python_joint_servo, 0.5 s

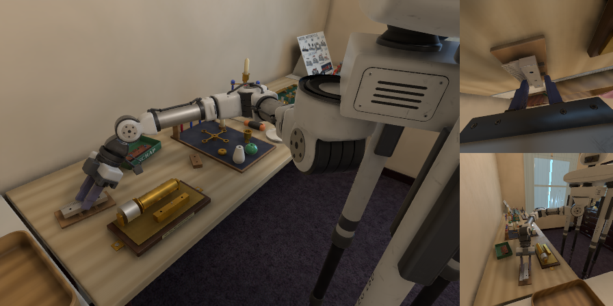R joints 61 81 -98 104 95 -45 156, 794 64 839, 32 58 -75, -88 48 -1, 32. Torso joints 628. Base. Camera 277 458 1348, 25 -81 -54, -95 -32 5
arm.servo_j([1.061, 1.418, -1.717, 1.822, 1.654, -0.777, 2.723])
arm.gripper.move(0.032)
torso.move(0.628)
base.move(0.000, 0.000, 0.000)

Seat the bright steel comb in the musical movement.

arm.servo_j([1.062, 1.441, -1.703, 1.832, 1.672, -0.784, 2.733])
arm.gripper.move(0.000)
torso.move(0.627)
